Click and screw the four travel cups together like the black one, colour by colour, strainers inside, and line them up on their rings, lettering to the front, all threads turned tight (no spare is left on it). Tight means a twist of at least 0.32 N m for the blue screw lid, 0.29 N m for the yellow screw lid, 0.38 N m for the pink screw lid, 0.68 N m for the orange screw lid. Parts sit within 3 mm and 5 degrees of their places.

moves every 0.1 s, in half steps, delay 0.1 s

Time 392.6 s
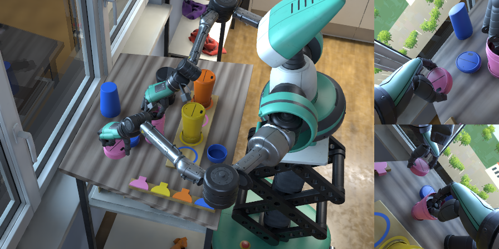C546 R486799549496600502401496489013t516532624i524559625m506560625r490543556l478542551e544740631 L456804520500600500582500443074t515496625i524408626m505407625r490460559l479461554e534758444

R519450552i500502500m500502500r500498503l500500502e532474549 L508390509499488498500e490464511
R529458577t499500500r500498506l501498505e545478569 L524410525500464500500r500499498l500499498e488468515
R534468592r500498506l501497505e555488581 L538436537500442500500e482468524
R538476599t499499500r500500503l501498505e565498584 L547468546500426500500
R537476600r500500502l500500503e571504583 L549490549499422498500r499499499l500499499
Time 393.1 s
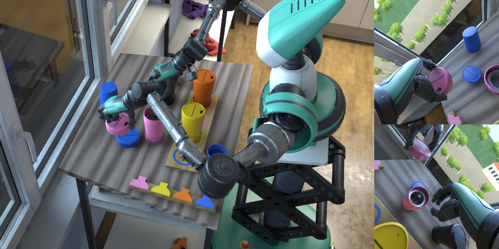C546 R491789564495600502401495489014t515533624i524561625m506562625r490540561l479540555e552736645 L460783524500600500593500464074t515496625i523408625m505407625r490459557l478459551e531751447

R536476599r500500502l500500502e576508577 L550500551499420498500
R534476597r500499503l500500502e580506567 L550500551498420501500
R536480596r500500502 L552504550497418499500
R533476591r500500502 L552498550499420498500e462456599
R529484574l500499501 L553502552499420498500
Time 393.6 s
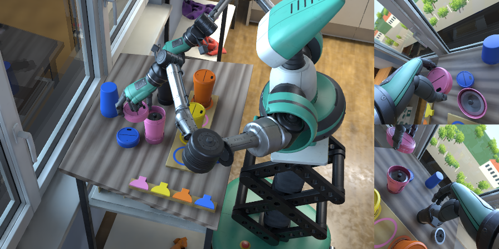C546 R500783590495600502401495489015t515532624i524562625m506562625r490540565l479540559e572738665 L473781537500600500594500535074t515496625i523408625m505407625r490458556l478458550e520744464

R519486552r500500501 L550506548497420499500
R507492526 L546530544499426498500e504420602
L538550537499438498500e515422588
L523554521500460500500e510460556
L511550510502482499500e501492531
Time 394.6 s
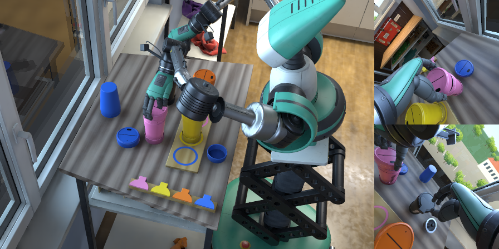C546 R504780601495600503401496489015t515532624i524562625m506562625r490540566l478539560e583741671 L487794550501600500545500589073t515496625i523408625m505407625r490458556l478458550e517727493

L500502500
L497508502499496498500t504441483m502532494r500499500e500498512
L494516506499494498500e500498522
L494520506499494498500e500498519
L498522504e500500514
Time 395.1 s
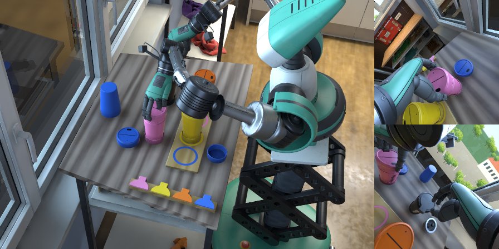C546 R504780601495600503401496489015t515532624i524562625m506562625r490540566l478539560e583741671 L486796551502600499543500590074t515496625i524408625m506407625r490457556l478458550e517727495

L500522500e501500504
R502498499 L500518500500502500500
L502512499500514500500
L503512498500530500500
L503512498502546499500
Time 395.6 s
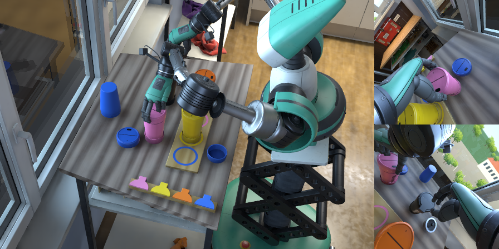C546 R504780602495600503401496489015t515532624i524562625m506562625r490540566l478539560e583741671 L486799551501600499548501588074t515496625i524408625m507407625r490457556l478458550e517727496

L502512499501558497500
L502512499501564497500
L503512498501564497500
L503512498501552497500
R496500498498502501500t500496500i500504500m500503500 L502508499501538497500
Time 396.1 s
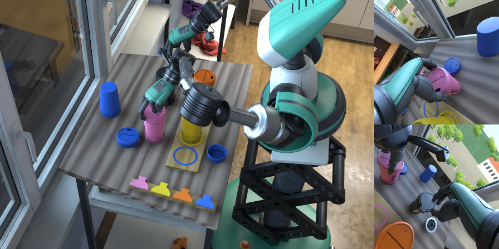C546 R504780601495600503401496489015t515532624i524562625m506562625r490540566l478539560e583741671 L486799551501600498584500554074t515496625i524408625m507407625r490457556l478458550e519726486

R495502489488504503500t500491500i500509500m500509500 L502492499501522497500
R491504475473506503500t500486500i500514500m500514500 L502474499502506499500
R486508457456510505500t500483500i500517500m500517500 L503452498500482500500
R482512443439514509500t500481500i500518500m500518500 L507438496500462500500
R481516434430516510500t500481500i500518500m500518500e505536508 L509432496500446500500
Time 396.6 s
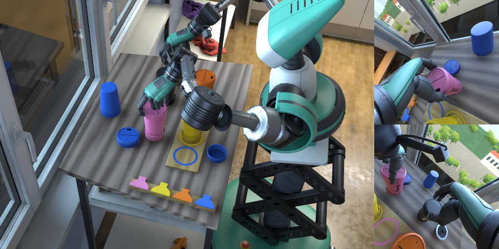C546 R501781592491596474400490499052t515514624i524581626m506581625r490540566l478539560e584746672 L487791551502600498584499554073t515496625i524408625m507407625r490457556l478458550e521724483

R480518429424516509500t500481500i500518500m500518500e502538506 L511430495500438500500t506441483e516460542
R478520426422516505500t500485500i500515500m500515500 L510434493500438500500e529444548
R479520423422514505500 L510440493500442500500e534442545
R481522427426512503500 L508456495499456498500e525464534
R481520431432510501500 L505468497500472500500e518476524
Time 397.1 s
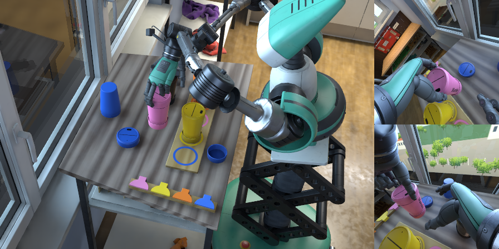C546 R496785573482564425402492517093t515493624i524602626m506601625r490540566l478539560e582755673 L489777549502600499549499587073t516496625i524408625m507407625r490457556l478458550e525714491

R486518445445508500500 L501486497498486501500e510488515
R490510463462506501500
R495504482479504501500 L502498499
hold
hold
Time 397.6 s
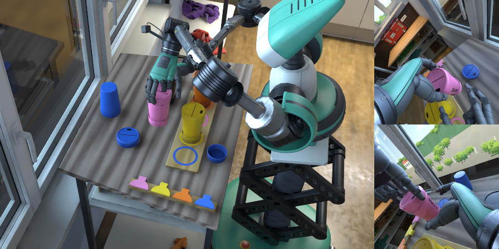C546 R493786562478534408403500523094t515492624i524602626m506601625r490540566l478539560e577773669 L489774549502600499541500591073t516496625i524408625m507407625r490457556l478458550e528711495

hold
R495506482501500502500
R490512463503500505500
R487516451
R486518449t500503500i499498500m500497500
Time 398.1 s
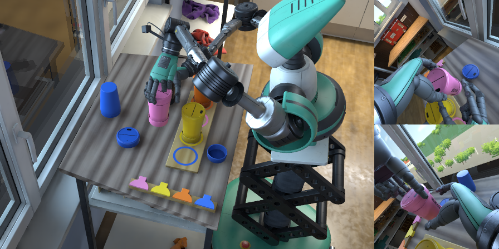C546 R492788557477534409403498523094t515492624i524602626m506601625r490540566l478539560e574776667 L490774549502600499541500591073t516496625i524408625m507407625r490457556l478458550e528711494

R487518454t500509500i499492500m500491500
R490514463t500512500i500489500m500488500
R496506479t500512500i500490499m500488500
Rt500512500i500490499m500488500
R502500499t500513500i500489500m500488500
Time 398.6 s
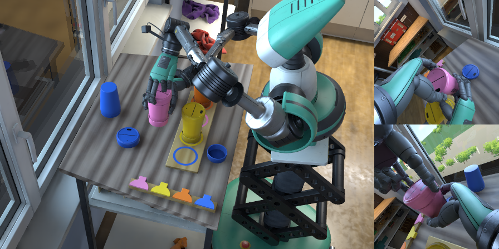C546 R489792548477534409403498523068t515505624i524589625m506588625r490540566l478539560e567782660 L489774549502600499541500591073t516496625i524408625m507407625r490457556l478458550e528711494

Rt500506500i500487500m500489500
Rt501521498i499491500m500491499r500500499l501501499
Rt503544489i498482498m500482495r500500497l501500497 L500498500500502500500
Rt505561477i498473495m499475491 L500498500500512500500
Rt505558478m499473491r500500497l501500497 L503498501500528500500
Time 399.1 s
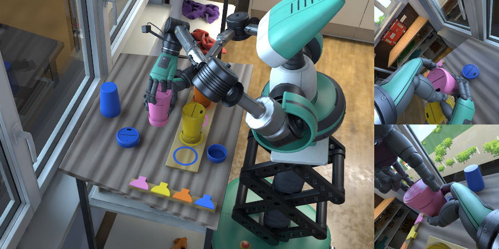C546 R490792547477534409403498523059t515510624i523584625m506584625r490540564l479539558e566783659 L489774549502600499542500591073t517496625i524409625m507407625r490457556l478458550e528711494

R500498500t506558476i498468493m499470490r500500497l501500497 L503498501498550501500
L503498501498568501500
Rr500500497l500500498 L504498499498582501500e512500435
Rm499469490r500500497l500500498 L504500499498590501500
L504500499499594503500e514518415
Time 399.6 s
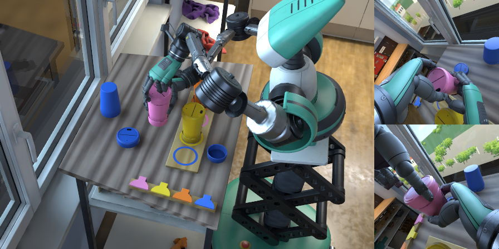C546 R489792547477534409403497524058t514511624i523584625m506584625r490540560l479539554e567783659 L490774549501600497584501555073t518496625i524408625m507407625r490457556l478458550e530711484

Rt506557477r500501498l500501498 L504500499501594502500
L506498498498594501500t502442483i497533497
Rt506556478i498469493m500470490 L506500498498594501500e514550412
Rt506555479i498470494m500471491r499501499l500501499 L503500498500594500500
L505500497500594500500
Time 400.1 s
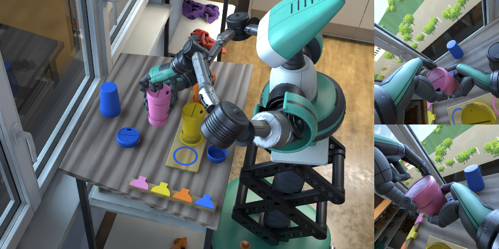C546 R490792547477534409403497524058t515511624i524584625m506584625r490541557l479540552e566783659 L491774549497600497594502465073t518496625i524408625m507407625r490457556l478458550e534722458

Rt505554480r499501499l500501499 L504500495500594500500e512556442
L502500496500594500500
L502500496500594500500t501442483
Rt505553480i498471494m499472491r500502499l500501499 L501502497499594498500
L499500496499596498500e479528509
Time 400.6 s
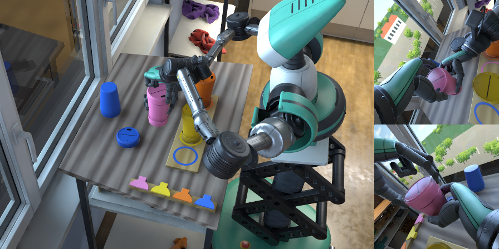C546 R490792547477534409403497524058t515511624i524584625m507584625r490542557l478541551e567783659 L491774549494600499544502410073t517496625i524408625m507406625r490457556l478458550e535733449

Rt505553481 L499500496499596498500
L498500497498594501500t501444484i496533497m500532494
L499500498498594501500
L499500498497596499500e454510561
L498500497497596499500
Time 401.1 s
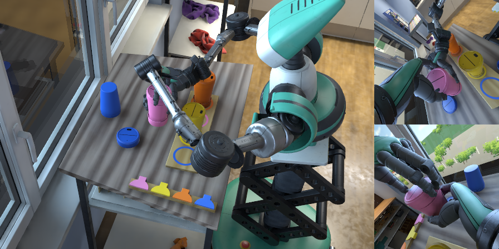C546 R489792547477534409403497524058t515511624i524584625m507584625r490543556l478542551e566783659 L491775548494600503461501408073t515496625i524408626m507407625r490457556l478458550e527740455

L497498499498594501500t503442483e458498578
L497500499498592501500
L498498501497586502500
L498498501497576502500e478494572
L498498501498556501500
